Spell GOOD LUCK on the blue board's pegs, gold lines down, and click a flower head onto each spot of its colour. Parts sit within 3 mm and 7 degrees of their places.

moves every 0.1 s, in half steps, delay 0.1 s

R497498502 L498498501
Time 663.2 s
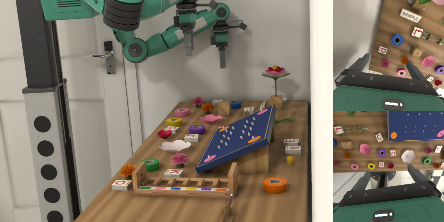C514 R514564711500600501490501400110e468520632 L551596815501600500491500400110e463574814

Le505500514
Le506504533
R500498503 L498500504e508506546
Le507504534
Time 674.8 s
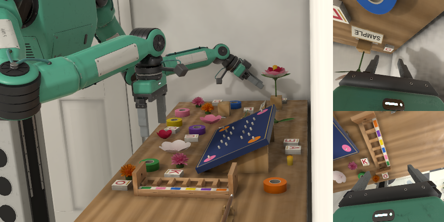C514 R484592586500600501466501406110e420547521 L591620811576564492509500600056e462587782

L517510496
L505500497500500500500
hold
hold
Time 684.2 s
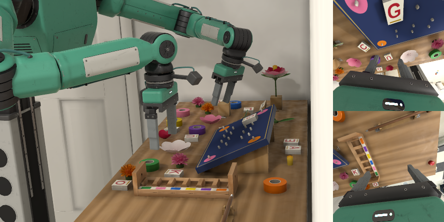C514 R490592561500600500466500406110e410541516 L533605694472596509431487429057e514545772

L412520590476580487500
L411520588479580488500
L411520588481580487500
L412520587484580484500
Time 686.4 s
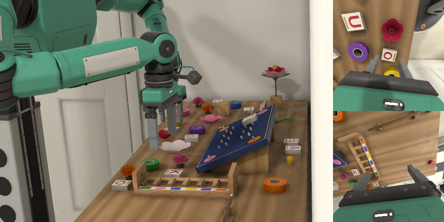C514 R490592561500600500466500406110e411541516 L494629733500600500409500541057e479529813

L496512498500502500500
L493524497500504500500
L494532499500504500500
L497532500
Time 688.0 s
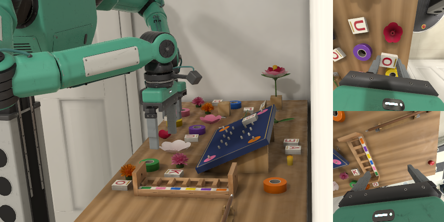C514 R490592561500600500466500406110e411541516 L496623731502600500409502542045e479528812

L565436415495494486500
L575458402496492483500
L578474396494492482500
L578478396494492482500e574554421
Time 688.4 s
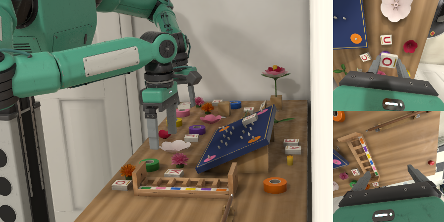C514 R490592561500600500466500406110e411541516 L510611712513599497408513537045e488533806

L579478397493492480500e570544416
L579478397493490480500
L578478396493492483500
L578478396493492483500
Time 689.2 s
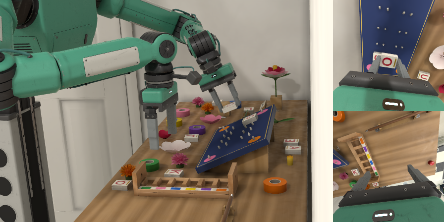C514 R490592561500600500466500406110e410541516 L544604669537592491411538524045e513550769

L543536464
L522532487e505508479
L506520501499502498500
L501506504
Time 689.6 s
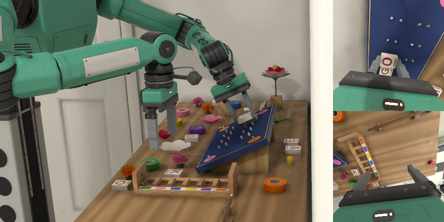C514 R490592561500600500466500406110e410541516 L552611662539592491411540522045e516554759

hold
hold
L501506502
L503512500497500500500
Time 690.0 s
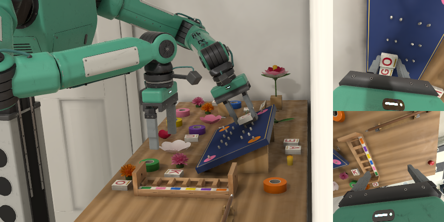C514 R490592561500600500466500406110e410541516 L552612662539591490411541523045e516554759

L504512499
L506510501
L503510500
L503510500
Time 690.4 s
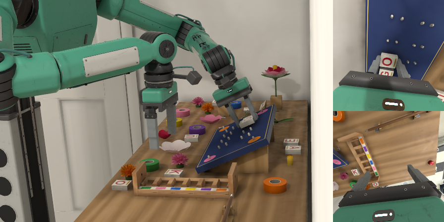C514 R490592561500600500466500406110e410541516 L554615662539591489411541522045e515555759

L503508500
L501506502
hold
L498502501
hold
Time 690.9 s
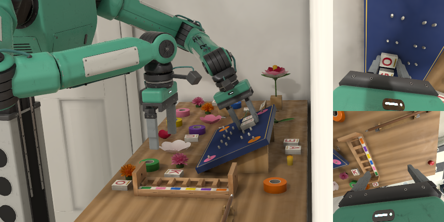C514 R490592561500600500466500406110e410541516 L554616662540591489412541522045e515556758

hold
L498498501
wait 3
L500498503500500500512
hold
L498498501
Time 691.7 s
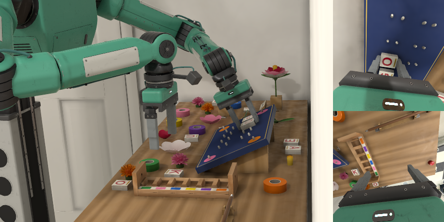C514 R490592561500600500466500406110e410541516 L554616662539591489411541522056e515556758

hold
L496494501
L492484503
L483464504500502500500
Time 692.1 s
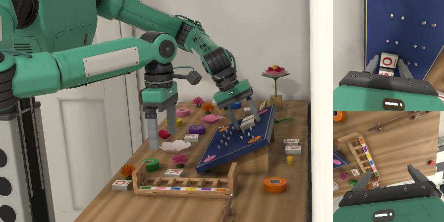C514 R490592561500600500466500406110e410541516 L554616662539591489411541522057e515556758

L469436508503506500500
L453414506508520501500
L436406496518542502500
L422414487526564501500
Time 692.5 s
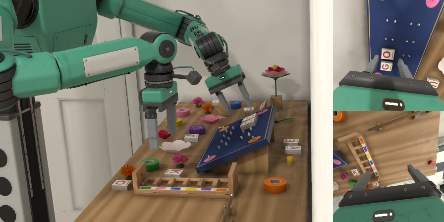C514 R490592561500600500466500406110e410541516 L547602663538592489414539533057e516551761

L411436472528576502500
L408460460530582504500
L405484450528584505500
L406500444525584504500e526482425
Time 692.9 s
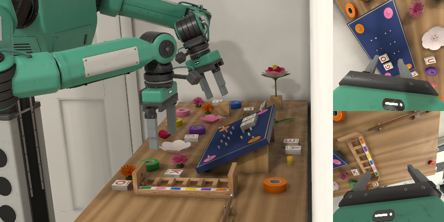C514 R490592561500600500466500406110e410541516 L531591657532594489440529574057e522543756

L407510441524584503500e525482421
L408510443521584502500e518490418
L407512441520584503500e513494415
L407512441518586504500
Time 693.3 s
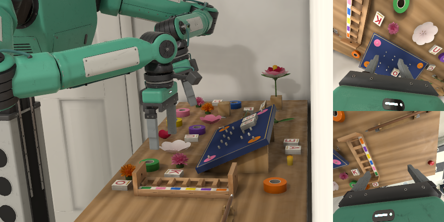C514 R490592561500600500466500406110e410541516 L509592644522597490503510599057e527540739

L409512442515586504500
L408510443514586502500
L408510443511586502500
L408512443510586503500
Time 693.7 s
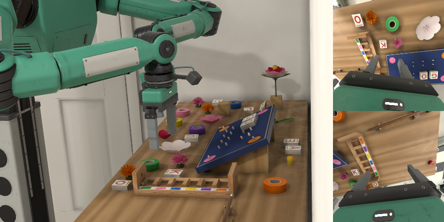C514 R490592561500600500466500406110e410540516 L490595631514599490561499579057e528538720

L409514444508586504500
L412520445508586504500
L417536446505586504500
L426558452502586503500
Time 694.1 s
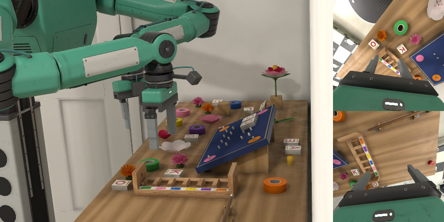C514 R490592561500600500466500406110e410540516 L471599619505599491596498528057e525537700

L439582460500582503500
L455596468498568504500
L472600478500544503500
L485590489498524501500
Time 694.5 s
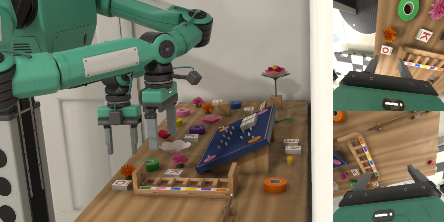C514 R490592561500600500466500406110e411540516 L460617610498600491597500474057e518542687

L494564495
L496536498
L498514501
hold
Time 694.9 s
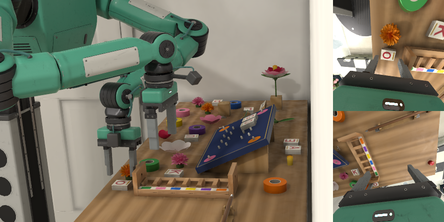C514 R490592561500600500466500406110e411540516 L458630608497599490595500468057e514549684

L500498503
hold
L500502503
L499514506500498500500
L497524507500496500500
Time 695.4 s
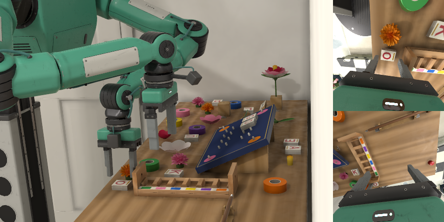C514 R490592561500600500466500406110e411540516 L459630608497599490595500468057e514549685

L498530504
L498528501
L497518500
L498510501500500500460
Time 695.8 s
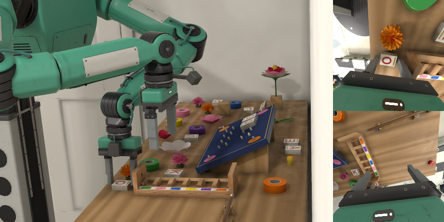C514 R490592561500600500466500406110e411540516 L458636609497599490595500470057e512552685

L500504503500500500460
L498500504500500500460
L498500504500500500490
L500494503500500500490
L501478504500500500490
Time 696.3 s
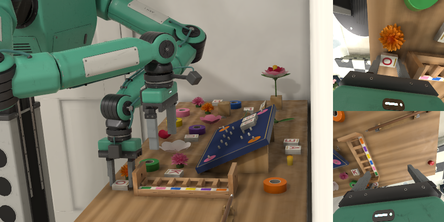C514 R490592561500600500466500406110e411540516 L458637609497599490595500470045e512553685

L502452506500496500500
L504418512500490500500
L510394515502474499500
L522384521502446496500
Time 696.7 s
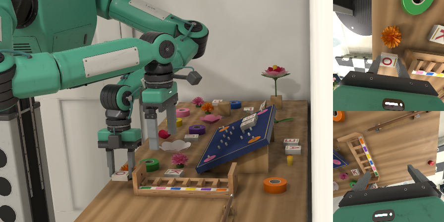C514 R490592561500600500466500406110e411540516 L459628610497599490596500473045e515548686

L534388527502422496500
L546402534499412496500
L561420538498408494500e524488547
L577442543498406494500
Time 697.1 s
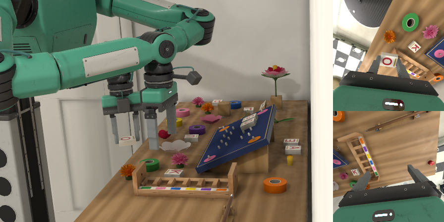C514 R490592561500600500466500406110e411540516 L466605615504600491597498522045e521540692

L590460547495406493500
L595474548493406493500
L596484549489408491500
L596486549486408490500
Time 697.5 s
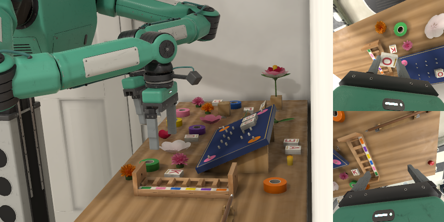C514 R490592561500600500466500406110e411541516 L484596624514599494562497579045e525540706

L596486549486408490500
L596484549484408492500
L596484549480410489500
L596484549477410489500
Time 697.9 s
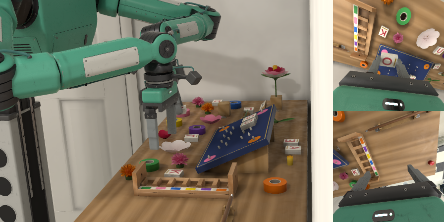C514 R490592561500600500466500406110e410541516 L504593633523597496499505600045e527542721

L598488548477410489500
L598498545475410489500
L596516542472412488500
L593536537471414486500
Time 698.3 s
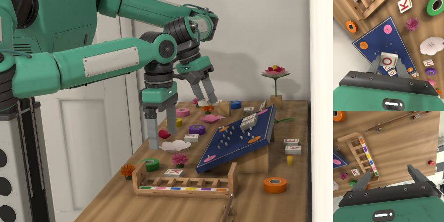C514 R490592561500600500466500406110e410541516 L525591643533595498440523576045e525545735

L585558530472424488500
L573576519479444491500
L555578512485466493500
L535560505
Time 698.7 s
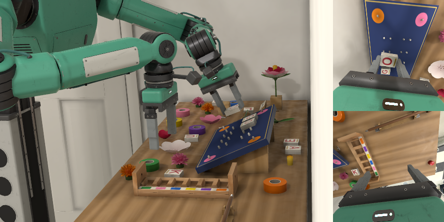C514 R490592561500600500466500406110e410541516 L543602649540592500412538529045e521554742

L517536500
L504516499499500498500
hold
hold
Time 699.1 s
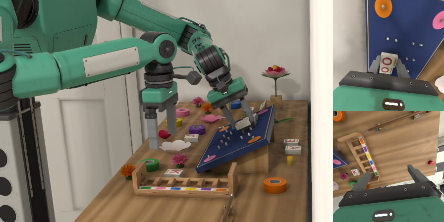C514 R490592561500600500466500406110e410541516 L549611649542591500411541522045e519557742

hold
L503502500500502500500
L504508499498502501500
L504512499
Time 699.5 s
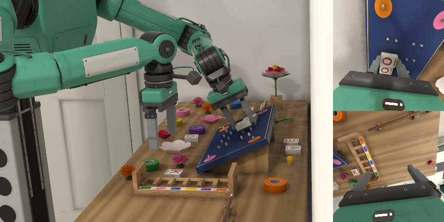C514 R490592561500600500466500406110e410541516 L549612649542591500412541523045e519558742

L503512500
L503510500
L503508500
L503508500
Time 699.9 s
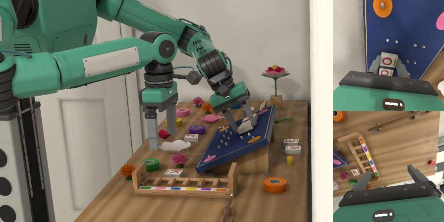C514 R490592561500600500466500406110e410541516 L550615649542591499411541523045e518558742

L503508500
hold
hold
hold
L498500501500500500512
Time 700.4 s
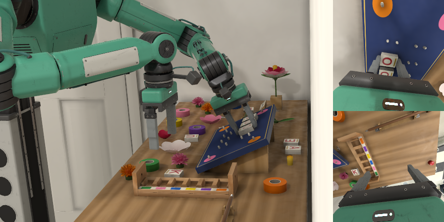C514 R490592561500600500466500406110e410541516 L551616649542591499412541522045e518559742

hold
hold
hold
L495490503
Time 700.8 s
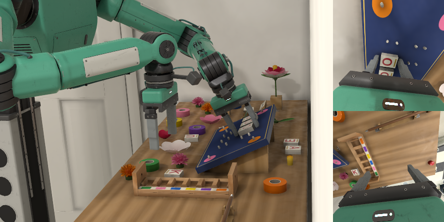C514 R490592561500600500466500406110e410541516 L551616649542591499412541523057e518559741

L490476503
L480458507
L472440515
L471440542501500502500e507470537
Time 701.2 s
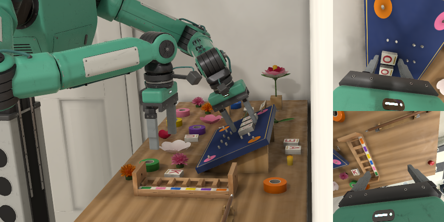C514 R490592561500600500466500406110e410541516 L549612649542591499412541522057e518558742

L477454582502500503500
L486480618506500505492
L491498636507498507500
L495508641510498507500
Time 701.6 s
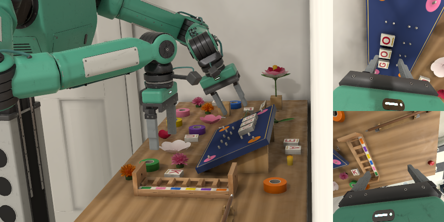C514 R490592561500600500466500406110e410541516 L544603664540592501411539523051e517552757

L498510642511498509500
L498510639511498509500
L498512639511498509500
L496510640511498509500
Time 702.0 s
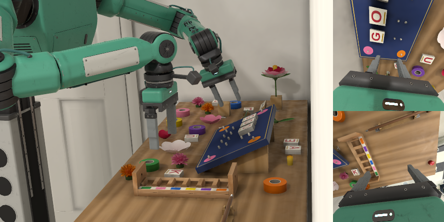C514 R490592561500600500466500406110e410541516 L544605693534594508408532525049e509545780

L496510640510498510500e444446587
L496510640509498509500e442442578
L496510640510498507500
L495510638511498509500
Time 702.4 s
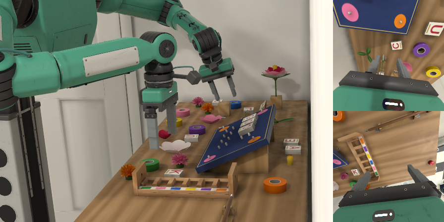C514 R490592561500600500466500406110e410541516 L543607723528595515406524526049e496534799

L495508638511498509500
L496510640510498510500
L497508637509498509500
L495508638510498507500
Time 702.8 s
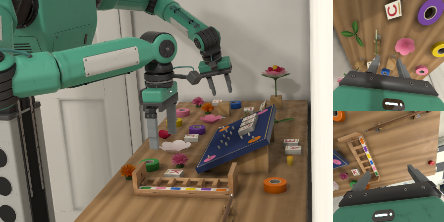C514 R490592561500600500466500406110e410541516 L543610752521595523405515526049e483523811

L495508638511498509500
L497510637511498509500
L497508637510498507500
L497514637509498509500
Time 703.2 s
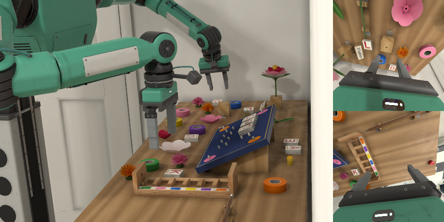C514 R490592561500600500466500406110e411541516 L542612778515594529404508525049e473515818

L496522633507498507500
L499540619506498505500
L502560599
L504566571503500500500
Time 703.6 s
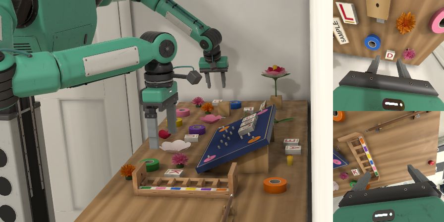C514 R490591561500600500466500406110e411541516 L542618809509593535403501524049e469511819

L503550539
L500530514
hold
hold
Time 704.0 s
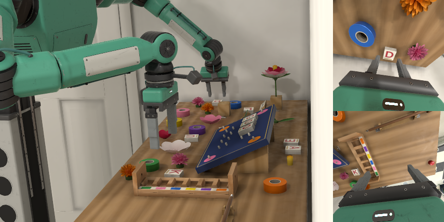C514 R491592561500600500466500406110e411541516 L544629820509593536403500524049e472515818

hold
L499498498
hold
hold
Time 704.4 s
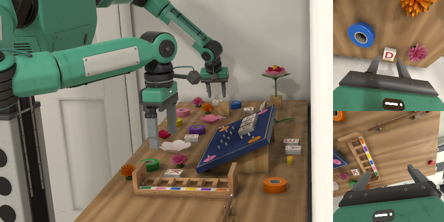C514 R490592561500600500466500406110e411541516 L543629819509593536403500524049e472516818

L498498497
hold
hold
hold
L497508502500504500500
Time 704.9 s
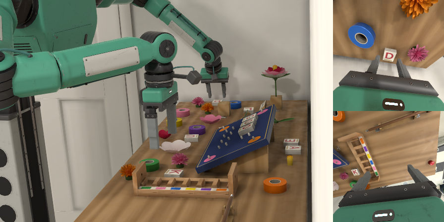C514 R490592561500600500466500406110e411541516 L543630819509593536403500524049e472516818

L496520505500506500500
L496526508
L499526508500502500500
L499520508
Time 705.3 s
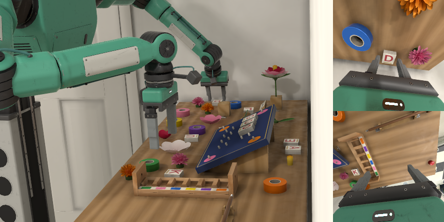C514 R490592561500600500466500406110e411541516 L543634820510593536404500527049e473517817

L498512504500502500460
L498504504502500499460
L497500500500500500460
L499498498500500500490
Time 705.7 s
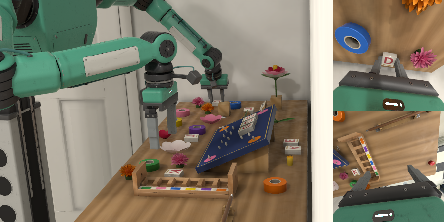C514 R490591561500600500466500406110e411541516 L543637822510593536404500527037e474519817

L499496498500500500490
L497484492500500500490
L495466486
L492436469
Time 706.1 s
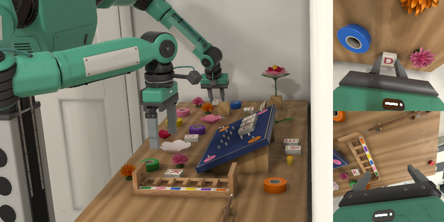C514 R491592561500600500466500406110e411541516 L543635821510593536404499528037e474519817

L490414448499496498500
L490412421497488495500
L493424397494482495500
L496448377491476494500
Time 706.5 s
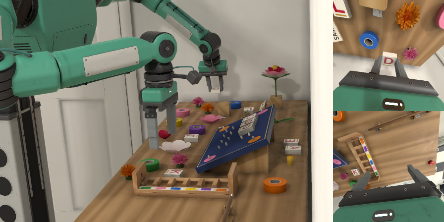C514 R490591561500600500466500406110e411541516 L542619808510593535403502522037e469511819

L499468368489468491500
L500484362487464489500
L500488362487464489500e547540476
L501488364487464492500e556542468
